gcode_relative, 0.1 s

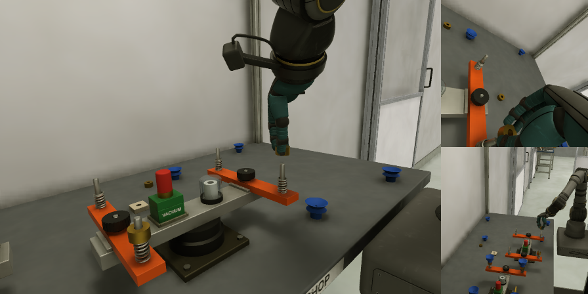R 296 199 153, 0 0 -100, 72 -70 0, 14, tips 13 25 105, 18 50 105, 3 52 105. Base. Camera 58 506 247, 76 -61 -23, -63 -77 -6

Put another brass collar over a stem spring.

G91 G1 X0.0 Y0.3 Z-0.2 A0.0 B0.0 C0.0 S0.1
M100 (thumb) 0.0 -1.9 0.1
M100 (index) -0.6 1.5 0.3
